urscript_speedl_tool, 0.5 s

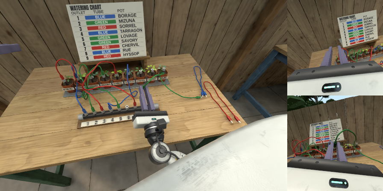R -1 377 362, -19 -12 97, 93 31 22, 13. L -464 206 399, -1 36 93, 100 0 1, 24. Base. Head -25 49. Camera 571, 0 76 65, 100 0 0

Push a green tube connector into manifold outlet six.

speedl(in_tool([-0.126, -0.121, 0.017, -0.17, -0.72, -0.46]), a=5) # right
rq_move(254) # right
speedl(in_tool([0.000, 0.000, 0.000, 0.00, 0.00, 0.00]), a=5) # left
rq_move(207) # left
set_base([0.000, 0.000, 0.000])
set_head([0.00, 0.00])
